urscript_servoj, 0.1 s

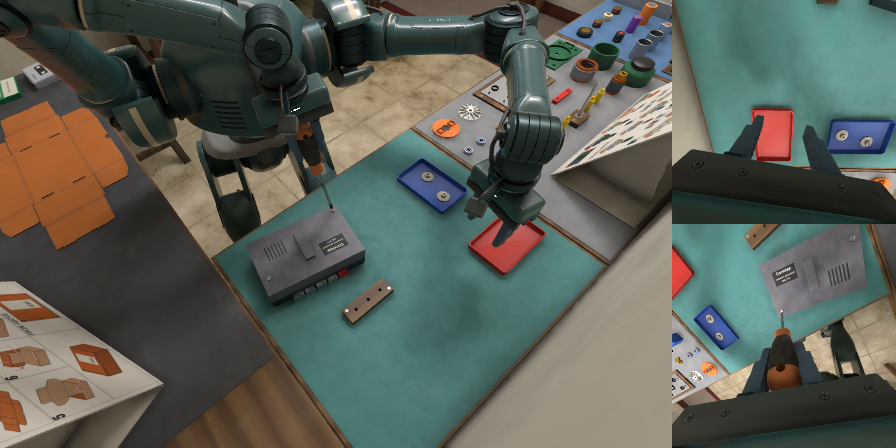R joints 152 10 -113 111 -31 61 79, 289 42 213, 2 15 -99, -6 -99 -15, 31. L joints 105 50 -98 88 -81 94 -48, 508 286 111, 0 0 -100, -100 -8 0, 55. Torso joints 265. Base. Camera 756 -77 676, -53 18 -83, 39 92 -5
servoj([2.6492, 0.1713, -1.9803, 1.9311, -0.5396, 1.0578, 1.3702]) # right
rq_move(182) # right
servoj([1.8326, 0.8671, -1.7032, 1.5283, -1.4087, 1.6463, -0.8310]) # left
rq_move(126) # left
set_torso([0.265])
set_base([0.000, 0.000, 0.0000])

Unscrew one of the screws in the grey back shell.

servoj([2.6552, 0.1540, -1.9931, 1.9169, -0.5113, 1.0562, 1.4293]) # right
rq_move(254) # right
